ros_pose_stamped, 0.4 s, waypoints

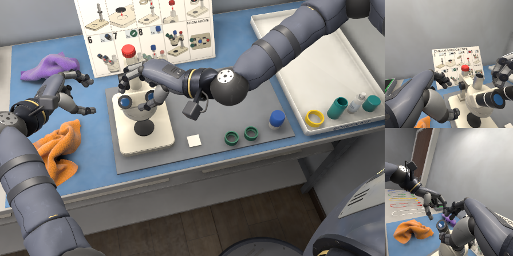R 569 103 1082, 39 50 -78, 84 16 52, 39, tips 15 19 125, 24 73 126, 6 72 126, -10 42 57, -22 41 52. L 669 173 1035, -10 -65 -75, -89 40 -24, 56, tips 15 -11 124, 24 -82 126, 6 -83 126, -10 -40 66, -21 -39 60. Base. Camera 158 287 1671, 39 -34 -86, -63 -78 2
right_pose: {position: {x: 0.5689, y: 0.1030, z: 1.0820}, orientation: {x: 0.556, y: 0.761, z: 0.335, w: 0.010}}
right_gripper: {position: 0.0388}
right_thumb: {thumb_x: 0.0151, thumb_y: 0.0187, thumb_z: 0.1246}
right_index: {index_x: 0.0244, index_y: 0.0726, index_z: 0.1256}
right_middle: {middle_x: 0.0061, middle_y: 0.0723, middle_z: 0.1258}
right_ring: {ring_x: -0.0104, ring_y: 0.0424, ring_z: 0.0566}
right_little: {little_x: -0.0218, little_y: 0.0415, little_z: 0.0518}
left_pose: {position: {x: 0.6691, y: 0.1726, z: 1.0348}, orientation: {x: 0.473, y: -0.807, z: 0.276, w: 0.221}}
left_gripper: {position: 0.0564}
left_thumb: {thumb_x: 0.0150, thumb_y: -0.0111, thumb_z: 0.1243}
left_index: {index_x: 0.0238, index_y: -0.0822, index_z: 0.1256}
left_middle: {middle_x: 0.0062, middle_y: -0.0828, middle_z: 0.1255}
left_ring: {ring_x: -0.0099, ring_y: -0.0399, ring_z: 0.0658}
left_little: {little_x: -0.0212, little_y: -0.0389, little_z: 0.0595}
base: {forward: 0.0000, left: 0.0000, turn_left: 0.000}

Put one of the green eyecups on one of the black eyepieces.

right_pose: {position: {x: 0.5107, y: -0.0066, z: 1.0734}, orientation: {x: 0.603, y: 0.748, z: 0.266, w: -0.080}}
right_gripper: {position: 0.0591}
right_thumb: {thumb_x: 0.0151, thumb_y: 0.0090, thumb_z: 0.1245}
right_index: {index_x: 0.0234, index_y: 0.0834, index_z: 0.1256}
right_middle: {middle_x: 0.0061, middle_y: 0.0838, middle_z: 0.1257}
right_ring: {ring_x: -0.0103, ring_y: 0.0411, ring_z: 0.0643}
right_little: {little_x: -0.0218, little_y: 0.0404, little_z: 0.0577}
left_pose: {position: {x: 0.6692, y: 0.1721, z: 1.0350}, orientation: {x: 0.473, y: -0.807, z: 0.275, w: 0.221}}
left_gripper: {position: 0.0566}
left_thumb: {thumb_x: 0.0152, thumb_y: -0.0105, thumb_z: 0.1244}
left_index: {index_x: 0.0237, index_y: -0.0828, index_z: 0.1256}
left_middle: {middle_x: 0.0069, middle_y: -0.0827, middle_z: 0.1255}
left_ring: {ring_x: -0.0099, ring_y: -0.0400, ring_z: 0.0659}
left_little: {little_x: -0.0211, little_y: -0.0395, little_z: 0.0588}
